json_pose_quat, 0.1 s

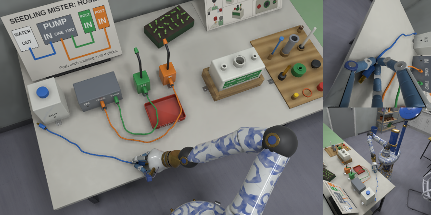R 463 59 20, 51 57 -64, 86 -34 38, 7, tips 0 -13 147, 8 5 146, -10 6 147. Base. Camera 175 170 1242, 32 -25 -91, -58 -81 2
{"arm": {"position": [0.463, 0.059, 0.020], "rotation": [0.068, -0.702, -0.571, -0.419], "gripper": 0.007, "thumb": [0.000, -0.013, 0.147], "index": [0.008, 0.005, 0.146], "middle": [-0.010, 0.006, 0.147]}, "base": [0.000, 0.000, 0.000]}

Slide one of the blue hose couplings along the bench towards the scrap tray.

{"arm": {"position": [0.458, 0.019, 0.020], "rotation": [0.077, -0.690, -0.587, -0.417], "gripper": 0.005, "thumb": [0.000, -0.011, 0.146], "index": [0.009, 0.005, 0.146], "middle": [-0.009, 0.005, 0.146]}}
